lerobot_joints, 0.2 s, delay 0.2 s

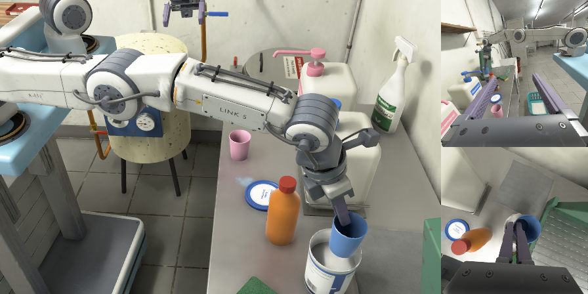R joints 10 72 26 13 63 142, 977 -253 188, 36 14 -92, 41 -91 2, 5. L joints 47 37 118 54 101 16, 580 224 328, 17 -98 -7, -98 -17 -7, 80. Torso joints 748. Camera 834 -744 744, -12 75 -65, 99 16 0
{"right_j1.pos": 9.6, "right_j2.pos": 72.3, "right_j3.pos": 25.6, "right_j4.pos": 13.1, "right_j5.pos": 62.8, "right_j6.pos": 141.7, "right_grip.pos": 7, "left_j1.pos": 47.2, "left_j2.pos": 36.6, "left_j3.pos": 118.5, "left_j4.pos": 53.9, "left_j5.pos": 101.1, "left_j6.pos": 15.7, "left_grip.pos": 100, "t1.pos": 748.3}

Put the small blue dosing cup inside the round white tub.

{"right_j1.pos": 9.6, "right_j2.pos": 75.7, "right_j3.pos": 30.7, "right_j4.pos": 14.3, "right_j5.pos": 54.4, "right_j6.pos": 139.2, "right_grip.pos": 7, "left_j1.pos": 47.2, "left_j2.pos": 36.6, "left_j3.pos": 118.5, "left_j4.pos": 53.9, "left_j5.pos": 101.1, "left_j6.pos": 15.7, "left_grip.pos": 100, "t1.pos": 748.3}
